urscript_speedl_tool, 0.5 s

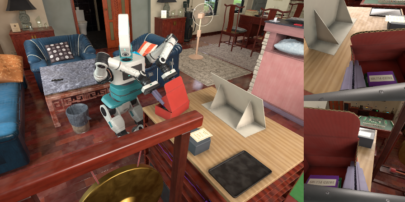R 79 705 1109, 61 48 -63, -73 4 -68, 2. L 211 688 1252, 56 69 -46, -61 -4 -79, 2. Base. Camera 1680, 0 53 85, 100 0 0

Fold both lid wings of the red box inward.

speedl(in_tool([-0.024, 0.002, 0.032, 0.12, 0.46, -0.09]), a=5) # right
rq_move(255) # right
speedl(in_tool([-0.024, -0.008, 0.028, -0.06, 0.45, 0.08]), a=5) # left
rq_move(255) # left
set_base([0.000, 0.000, 0.000])
